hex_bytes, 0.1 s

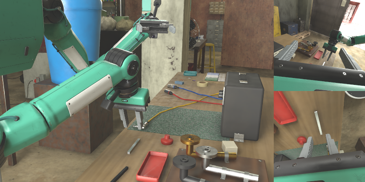R -10 324 826, 14 92 36, -94 1 34, 34. L 74 66 1101, 8 7 -99, -100 -4 -8, 110. Camera 407, 0 26 97, 100 0 0

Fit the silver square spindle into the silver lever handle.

80880986B7FC80B7F3B10800800800800800800000
